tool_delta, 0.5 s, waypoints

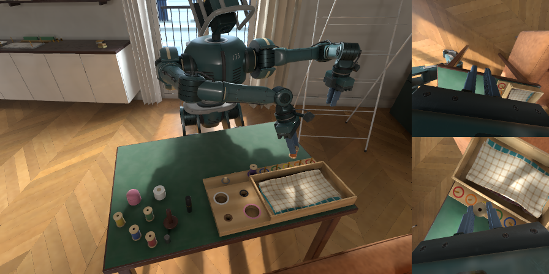R 312 555 649, 34 91 -22, -56 0 -83, 26. L 516 482 857, 1 100 -1, 23 -1 -97, 16. Base. Camera 666, -2 61 80, 100 3 0

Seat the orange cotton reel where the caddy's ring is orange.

R518466526504500492497 B500500500
